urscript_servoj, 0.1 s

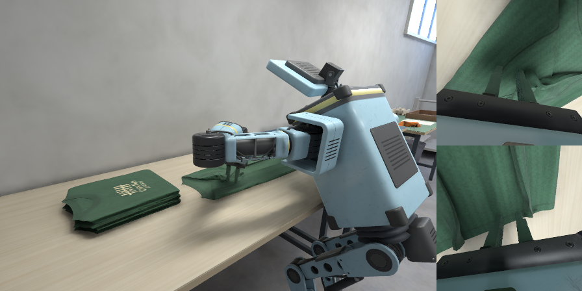R joints 144 48 -124 132 -112 66 -2, 458 -209 28, 35 -1 -94, 94 1 35, 24. L joints 125 75 -98 139 81 -83 5, 373 300 34, 10 -1 -99, 86 50 8, 27. Torso joints 332. Base. Camera -356 982 484, 74 -61 -29, -63 -78 2
servoj([2.5161, 0.8363, -2.1586, 2.3087, -1.9607, 1.1571, -0.0294]) # right
rq_move(200) # right
servoj([2.1787, 1.3033, -1.7142, 2.4285, 1.4161, -1.4463, 0.0857]) # left
rq_move(193) # left
set_torso([0.332])
set_base([0.000, 0.000, 0.0000])

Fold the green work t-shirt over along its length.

servoj([2.5387, 0.8343, -2.1436, 2.2685, -1.8335, 1.1534, -0.1571]) # right
rq_move(189) # right
servoj([2.1939, 1.2826, -1.6939, 2.4299, 1.4745, -1.4757, 0.1372]) # left
rq_move(184) # left
set_base([0.000, 0.000, -0.0001])
